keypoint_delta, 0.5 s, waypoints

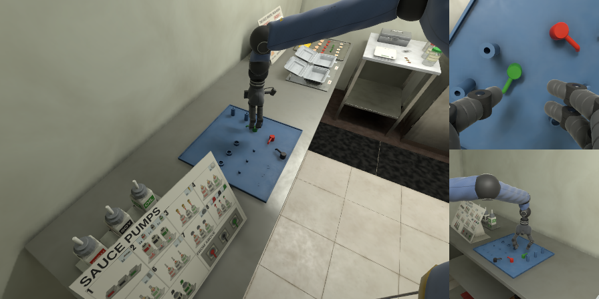R 135 641 769, 1 100 -4, 6 -4 -100, 56, tips 0 -40 177, 15 39 178, -15 38 178. Base. Camera 729, 0 74 67, 100 -1 0

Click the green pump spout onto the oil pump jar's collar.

R519514518495500496503501506i500501500m500500500 B500500500
